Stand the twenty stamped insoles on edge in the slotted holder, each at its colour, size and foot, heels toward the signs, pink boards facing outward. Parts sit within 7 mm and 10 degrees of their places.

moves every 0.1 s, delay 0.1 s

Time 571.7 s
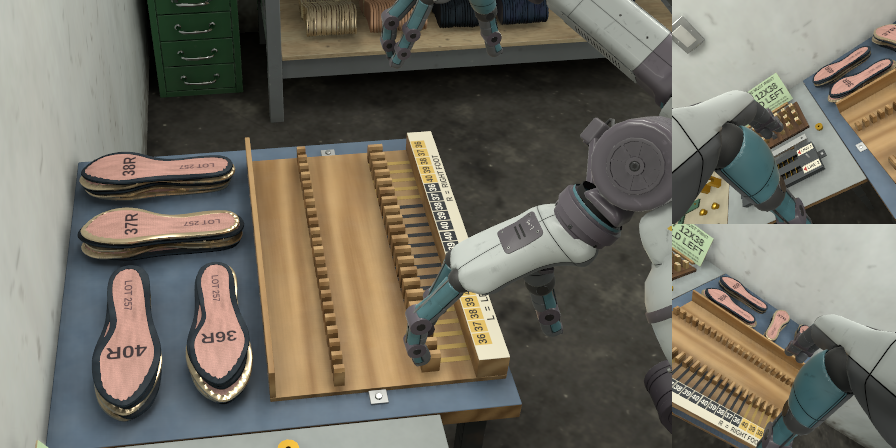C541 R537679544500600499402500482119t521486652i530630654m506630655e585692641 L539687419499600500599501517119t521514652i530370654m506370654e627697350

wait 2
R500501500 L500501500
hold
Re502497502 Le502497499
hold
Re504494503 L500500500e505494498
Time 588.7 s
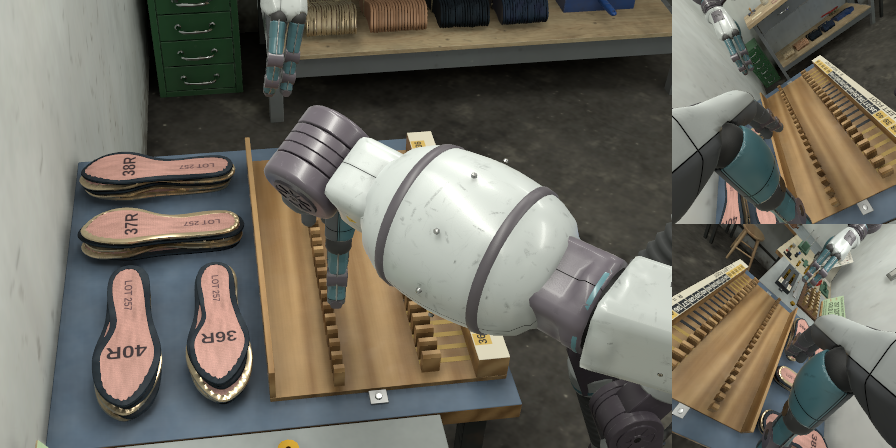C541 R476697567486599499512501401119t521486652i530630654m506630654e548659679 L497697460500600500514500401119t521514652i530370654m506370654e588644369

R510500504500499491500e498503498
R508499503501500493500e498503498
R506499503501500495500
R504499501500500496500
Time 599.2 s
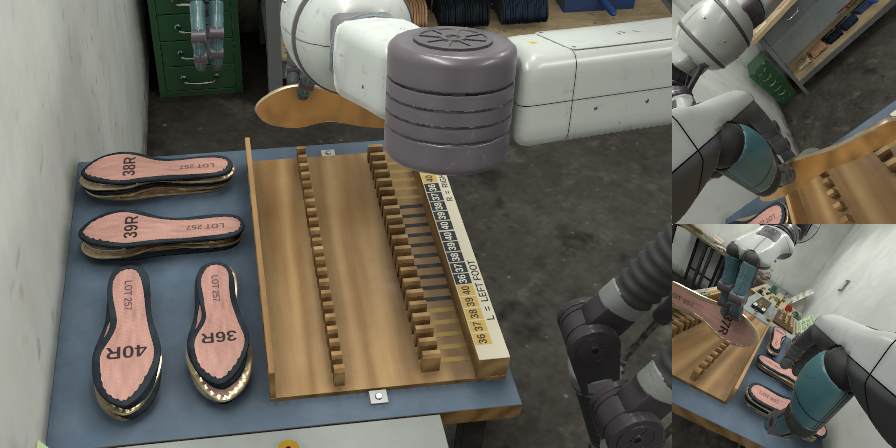C541 R447708588504594466513466407066t522515654i530601655m505601655e541677667 L486705564485599503511505401003t522455653i531433655m506432655e525624431

R484519454512499502500 L502534498502496499500e498518501
R483519454513499502500 L499531497501498500500e498515502
R484518456512499502500 L500525499e498513503
R486520461512500502500 L501520501e499512501
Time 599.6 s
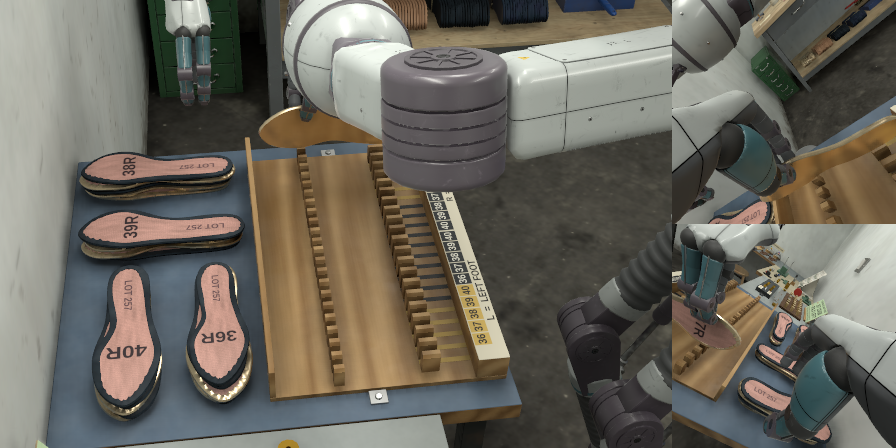C541 R442715573503598481514480403073t521511654i530605655m505605655e532678656 L487717564486599504516506401003t522455653i531433655m506432654e524631431

R489523468509500502500 L501513501500501500500e499509502
R492527476507500502500 L501512500500502500500e499507502
R496533487 L500513499
R498530495 L499513500
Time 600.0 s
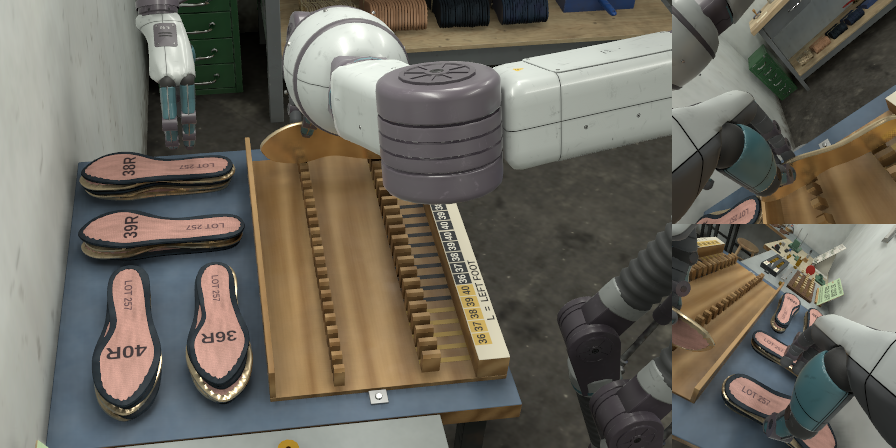C541 R437725559501600494515494401074t521511654i530605655m505605655e524679645 L487724564486599504515506401003t522455653i531433655m506432654e523635432

R500521501 L500514500500501500500
L501513501
hold
L500502500
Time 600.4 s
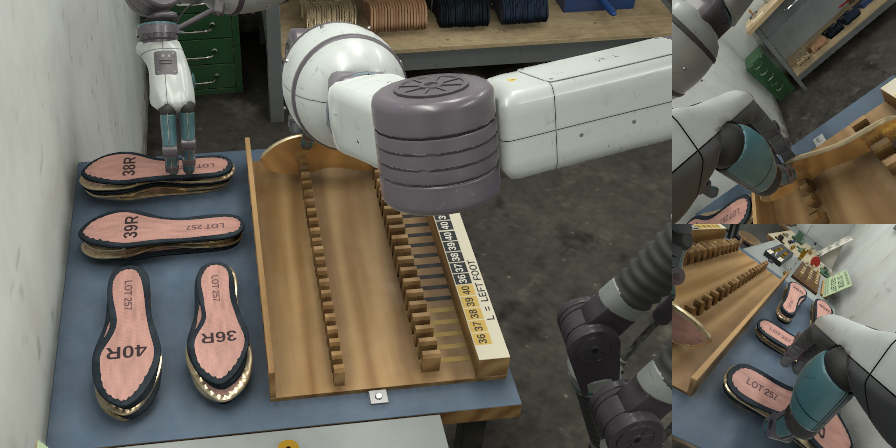C541 R437733558500600495515495401074t521511654i530605655m505605655e524682643 L487729564486599504513506401003t522455653i531433655m506432654e523639432

hold
hold
R500511498501500500500t500502500i500499500m500498500 Lt502488497i499509497m500504498
R500521497t500505500i500496500m500495500e499504495 Lt501496499i500503499m500501499
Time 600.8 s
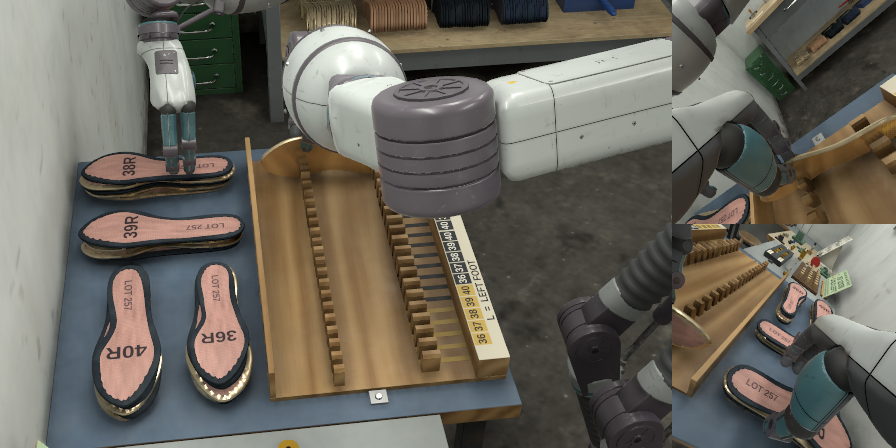C541 R437733558500600495515495401074t521511654i530605655m505605655e524682643 L487730564486599504513506401003t522455653i531433655m506432654e523639433

R501523497 Lt500501500i500499500m500499500
R499514499t500504500i500496500m500495500
R500508500t500503500i500496500m500495500 Li500499500m500499500
Rt500503500i500495500m500495500 Lt500501500i500499500m500499500
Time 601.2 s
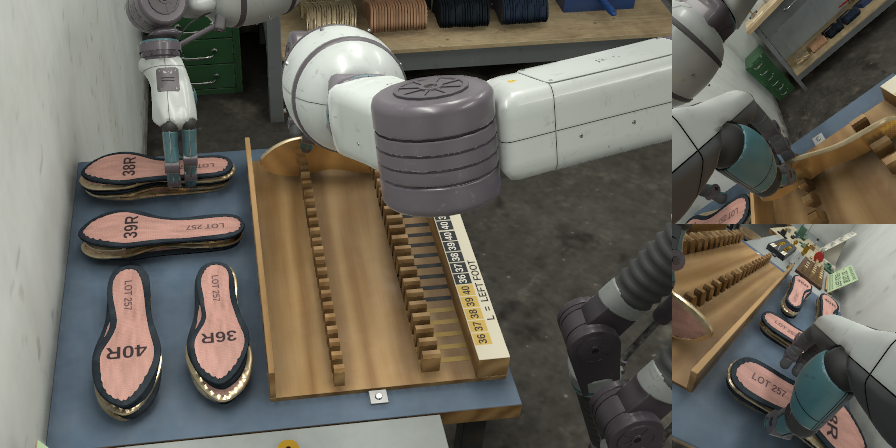C541 R437741557500600496515496401065t522516654i530601655m505600655e525684641 L487730564486599504513506401006t522457653i531431655m506431655e523639433

Rt500503500i500495500m500495500 Lt500503500i500497500m500497500
Rt500504500i500494500m500495500 L500498500t500507500i500491500m500492500
Rt500504500i500494500m500495500 L500485500t500509500i500489500m500490500
Rt500499500i500494500m500499500 L499470499t500510500i499488500m500489500e502480495
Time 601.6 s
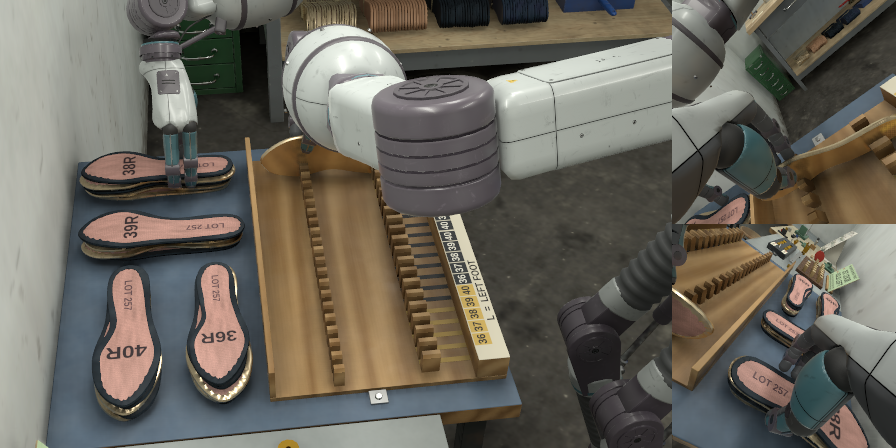C541 R437741557500600496515496401055t522519654i530595655m505594655e525685641 L487730564486599504513506401013t522460653i531427655m506427655e523639433

Ri500494500 L498458496501500500500t500508500i499491500m500491500e504474491
Rt500506499i500497499m500498499 L495455491503500500500t500504500e508478483
Rt501516498i500493498m500495499 L487463477507500500500e515495468
R500498499t501523496i500489497m500493498 L479474462511500500500e523514453
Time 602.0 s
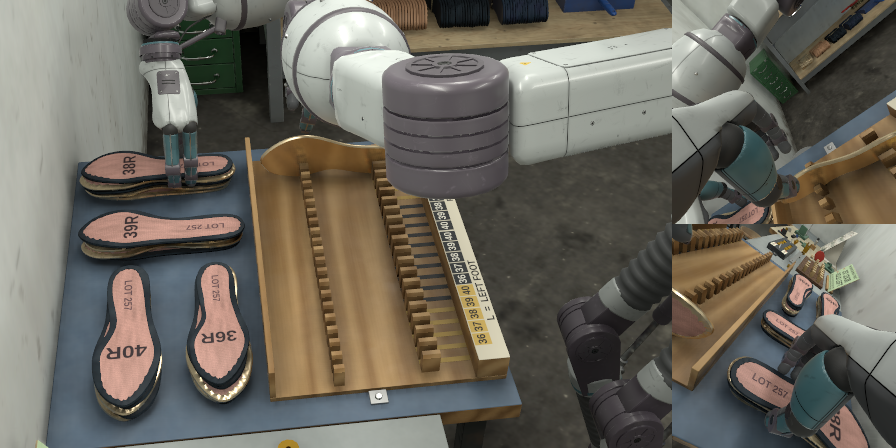C541 R437741557500600496515496401053t521518654i530590655m505592655e525685641 L486715563486599506513508401035t522470653i530415655m506415655e525630429

R501492498498499500500t501523496i500487497m501492498 L474485452513500499500e528532447
R502483497496499499500t501523496i500486497m501491498 L473487450514501499500e531543450
R504477496491500499500 L472488452515501499500e532550457
R507476494485500498500 L469488455516501500500e531552466
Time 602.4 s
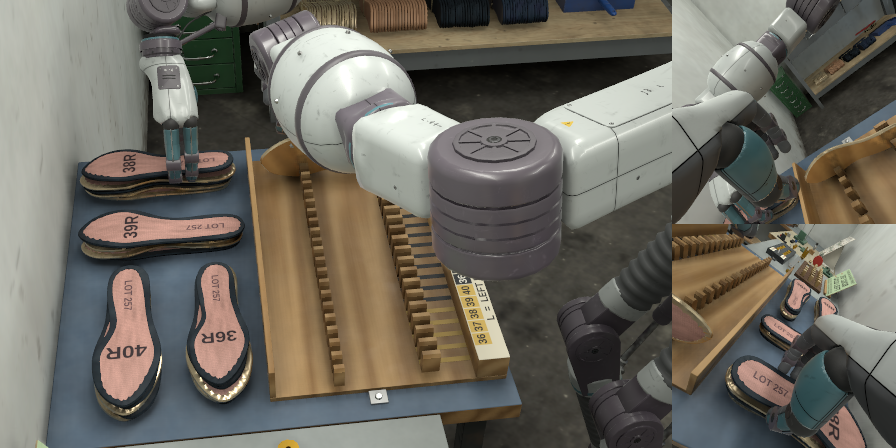C541 R438738557500600493516493402050t521521653i530590654m506592654e525684642 L477705546486596523513524404036t522471653i530414655m506414655e536640409

R509478494483500498500 L466488459517501500500e527553477
R510478493482500498500 L463487462518501500500e522552487
R512477491482500498500 L461487467519501499500e515550498
R515479489482500497500 L459487473519500499500e507546508
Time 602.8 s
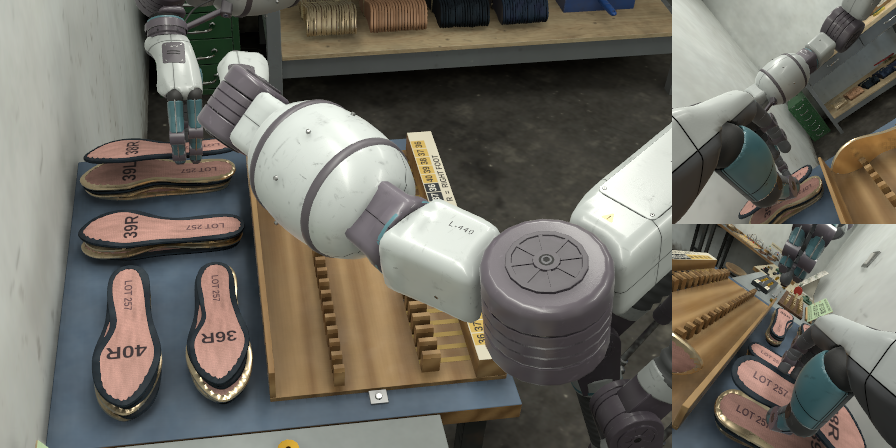C541 R441728553503596472515472405050t521520653i530590654m506591655e529687646 L464699530486588545511546412036t522471653i530414655m506414655e547661399

R520478486482499498500 L458486479519500500500e500540517
R526478484482499498500 L461487482518500500500e497538523
R531478481482500498500 L475492489512500500500e497527518
R533479480482500497500
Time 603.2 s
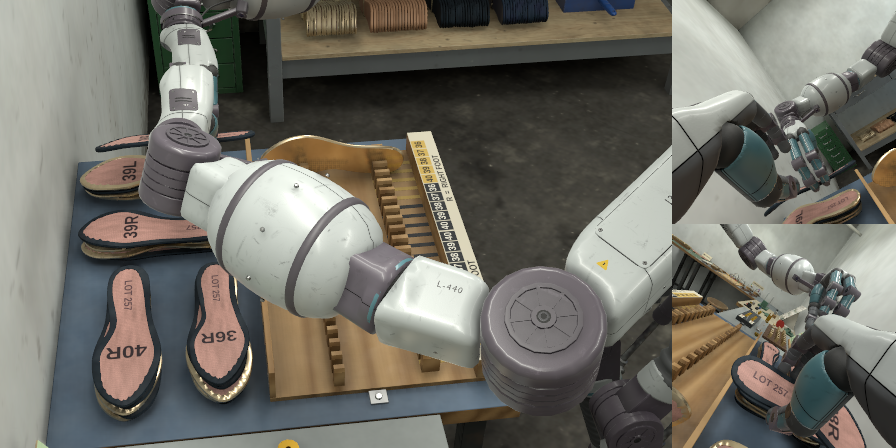C541 R449718547506586449515449415050t522520653i530590654m506591655e535694649 L448691520486573567510568427036t522471653i530414655m506414655e549677405

R535479479482499497500
R533479480483499498500
R521488487489500499500t502523496 L500502500500500500500
R508496495
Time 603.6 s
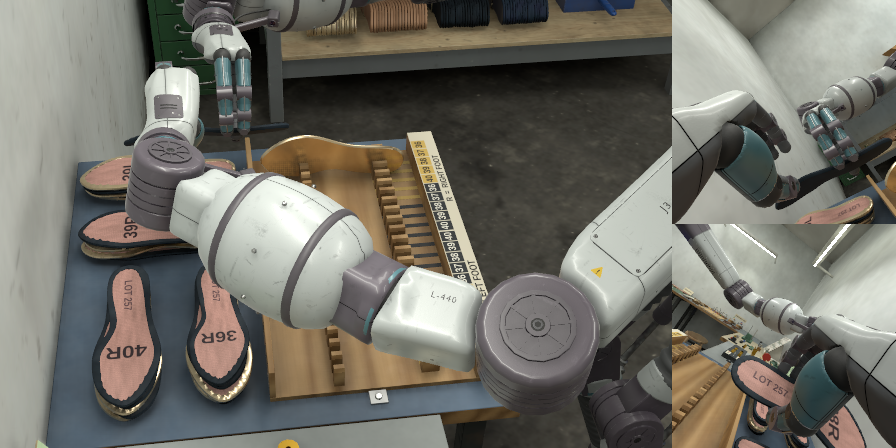C541 R463708538510571430513430430050t522520653i530590654m506591655e544703652 L446690519486571570510571430036t522471653i530414655m506414655e548680406

R500500499 L499501500
hold
hold
hold
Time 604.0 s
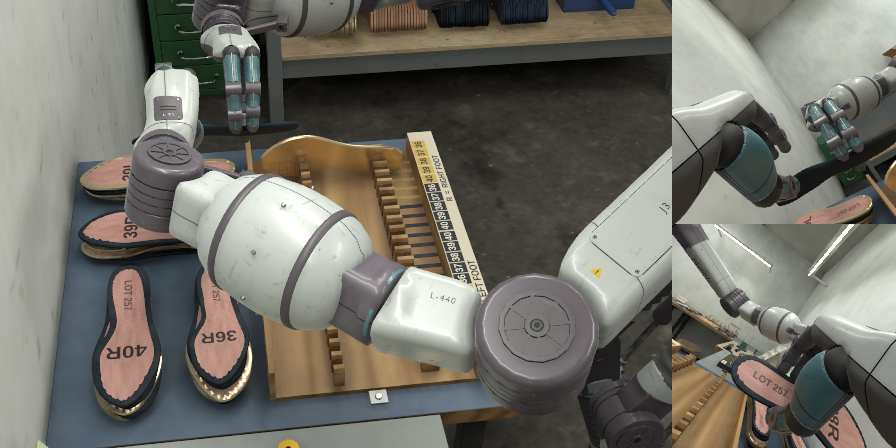C541 R465707537510568428512427433050t522520653i530590654m506591655e546704652 L445691519486570570510571430036t522471653i530414655m506414655e548680407

L499508509500499499500t500494500i500505500m500504500
L497517517501498498500t500492500i500506500m500505500
L497520519501498498500i500507500m500505500
L497514514t500495500i500507500m500505500
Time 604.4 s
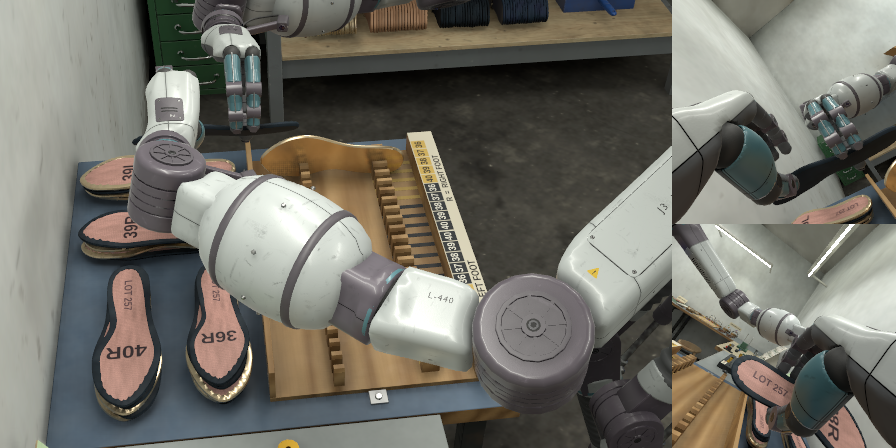C541 R465707537510568428512427433050t522520653i530590654m506591655e546705652 L445694522486570570512571431028t522466654i530418655m506417655e548683409

L499510511t499495500i500507500m500505500
L499509509t499495500i500507500m500505500
L499505505t500495500i500507500m500505500
Lt500495500i500507500m500505500
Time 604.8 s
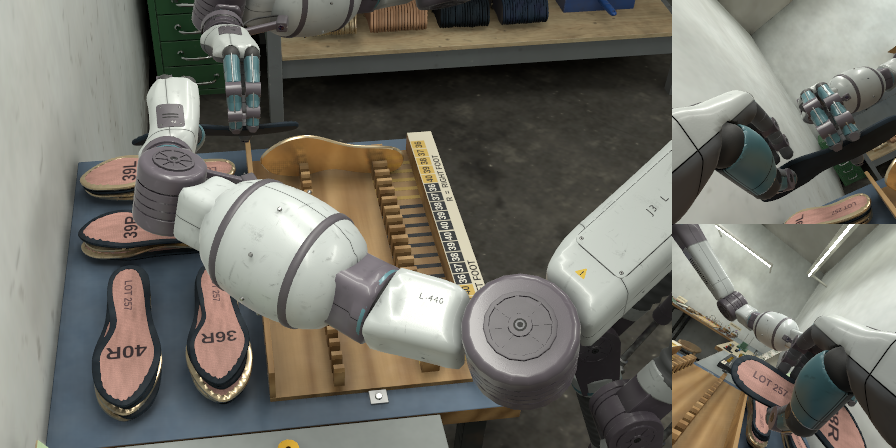C541 R465707537510568428512427433050t522520653i530590654m506591655e546705652 L444699527486570570513571431014t521460654i530426655m506423655e546686412

L500500500t500495500i500507500m500505500
Lt500499500i500503499m500505500
Lm500505500
Lm500506500
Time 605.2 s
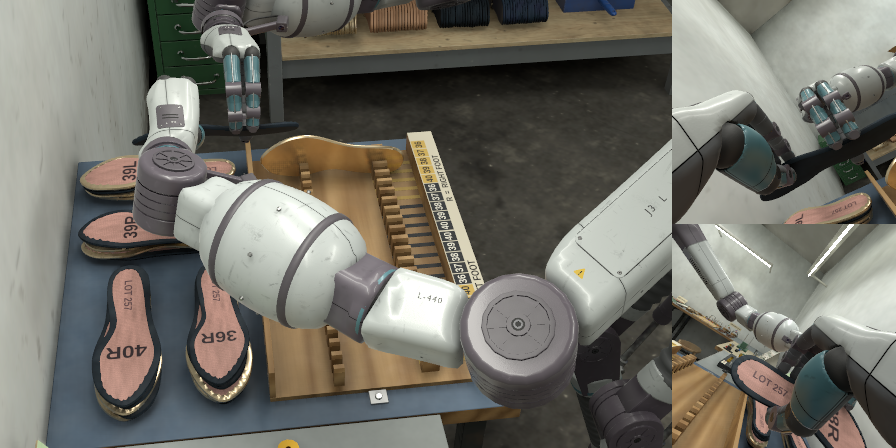C541 R465707537510568428512427433050t522520653i530590654m506591655e546705652 L444700528486570570513571431006t521457654i530432656m506430655e546686413

Rt501517497i499490498m500494498 Lt500493498i500506498m500501499
Rt500506500i500496500m500498500 Lt501486496i500510497m500501498
R500500500500499499500t500499500i500501500m500501500 Lt502480494i499513496m500503497
Lt502480494
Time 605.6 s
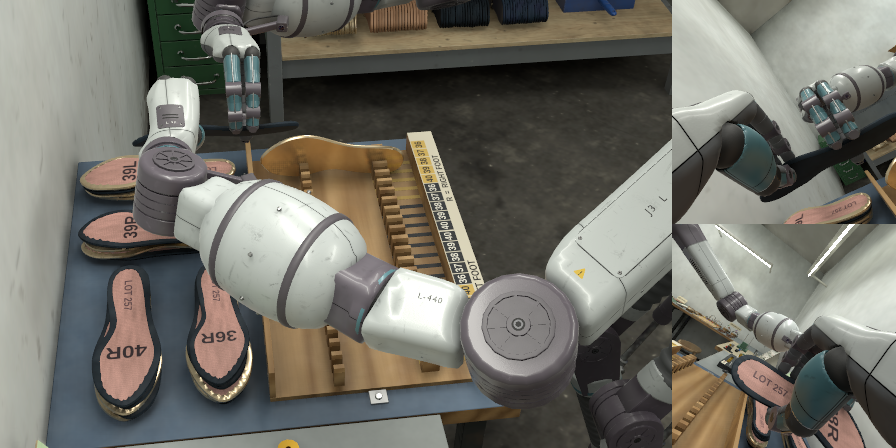C541 R465707537510568428512427433051t522520653i530590654m506591655e546705652 L444700528486570570513571431004t521457654i530433655m506432655e546686413

R500499502i500501500m500501500 Lt502481494i499513495m500505498
R499490511t501500500i500501500m500501500e501492509
R497480523t500498500i500503500m500503500e501485515 Le500497498
R492477534504501501500t500494500i500508500m500508500
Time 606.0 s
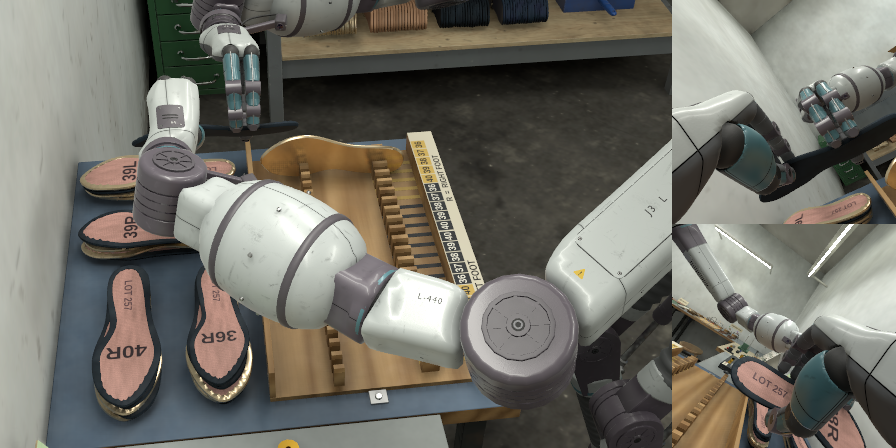C541 R465706539511568428512427433054t522518653i530592655m506593655e546704653 L444700528486570570513571431003t521455654i530433655m506432654e546686413

R489484539509501501500t499495500i500508500m500508500 L503499500499500500500
R485495538514500501500t499498500 L516502501493500500500
R483507534517500501500t499501500 L529502502487500501500
R482512531518501501500e489473507 L537500502483500501500e505460471
